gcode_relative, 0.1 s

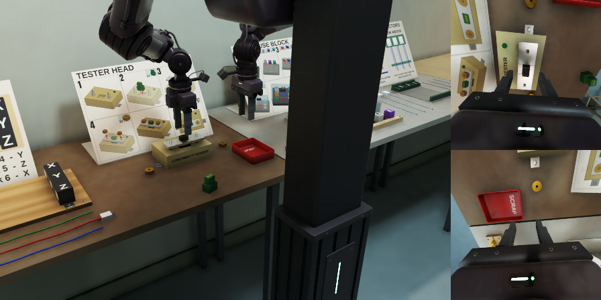R 445 -215 117, 0 0 -100, 100 -1 0, 42. L 481 2 106, 0 0 -100, -100 0 0, 54. Base. Camera -576 530 602, 75 -49 -44, -55 -84 -1

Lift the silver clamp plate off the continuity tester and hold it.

T2 G91 G1 X0.0 Y0.3 Z-3.5
